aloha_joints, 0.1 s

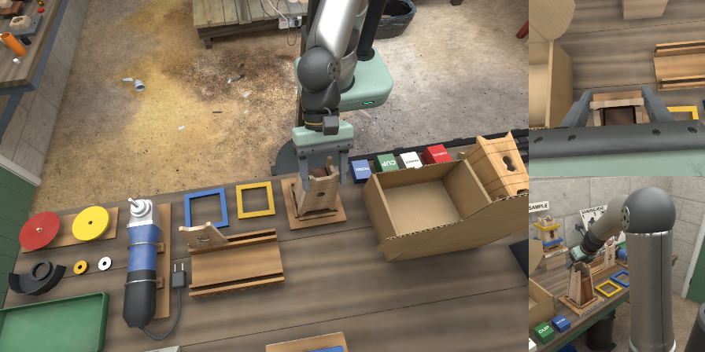R joints 4 8 -25 115 41 30 121, 542 -184 188, 60 0 -80, 0 -100 0, 68. Torso joints 505. Base. Camera 796 -323 712, -48 3 -87, 15 99 -5
[0.071, 0.143, -0.430, 2.004, 0.724, 0.531, 2.114, 0.62, 0.505, 0.000, 0.000, 0.000]

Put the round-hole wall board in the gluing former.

[0.075, 0.149, -0.426, 2.009, 0.739, 0.524, 2.098, 0.50, 0.505, 0.000, 0.000, 0.000]
